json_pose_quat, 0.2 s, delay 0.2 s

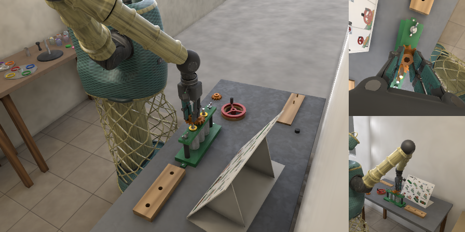R 516 -262 207, 0 0 -100, -100 -1 0, 23. Base. Camera 982 -1028 862, -47 65 -59, 85 52 -10
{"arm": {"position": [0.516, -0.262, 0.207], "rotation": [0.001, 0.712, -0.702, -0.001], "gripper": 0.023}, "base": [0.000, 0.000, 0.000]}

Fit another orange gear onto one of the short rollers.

{"arm": {"position": [0.516, -0.261, 0.202], "rotation": [0.002, 0.711, -0.703, -0.001], "gripper": 0.000}}
